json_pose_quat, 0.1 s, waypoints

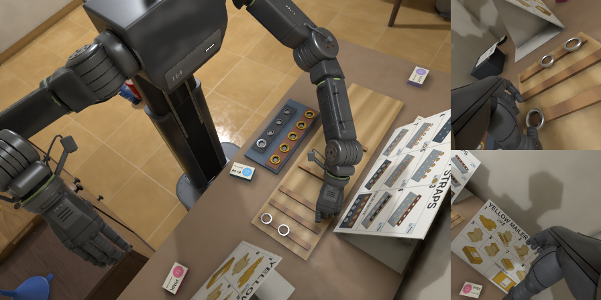R 330 -411 1195, 0 0 -100, 100 0 0, 81, tips 13 -10 103, 18 89 104, 3 90 105, -11 90 102, -24 88 86. L 541 -8 818, 0 0 -100, -34 94 0, 27, tips 13 -12 91, 13 -67 91, 5 -36 63, -8 -34 55, -18 -33 50. Base. Camera 653 -321 1690, -46 28 -84, 72 67 -17
{"right": {"position": [0.330, -0.411, 1.195], "rotation": [0.002, -0.707, -0.707, 0.000], "gripper": 0.081, "thumb": [0.013, -0.010, 0.103], "index": [0.018, 0.089, 0.104], "middle": [0.003, 0.090, 0.105], "ring": [-0.011, 0.090, 0.102], "little": [-0.024, 0.088, 0.086]}, "left": {"position": [0.541, -0.008, 0.818], "rotation": [0.000, -0.172, 0.985, 0.000], "gripper": 0.027, "thumb": [0.013, -0.012, 0.091], "index": [0.013, -0.067, 0.091], "middle": [0.005, -0.036, 0.063], "ring": [-0.008, -0.034, 0.055], "little": [-0.018, -0.033, 0.050]}, "base": [0.000, 0.000, 0.000]}

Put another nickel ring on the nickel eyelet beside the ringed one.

{"right": {"rotation": [0.001, -0.707, -0.707, 0.000]}, "left": {"position": [0.541, -0.006, 0.802], "rotation": [0.000, -0.174, 0.985, -0.001], "gripper": 0.025, "thumb": [0.013, -0.015, 0.091], "index": [0.013, -0.064, 0.091], "little": [-0.017, -0.033, 0.049]}}
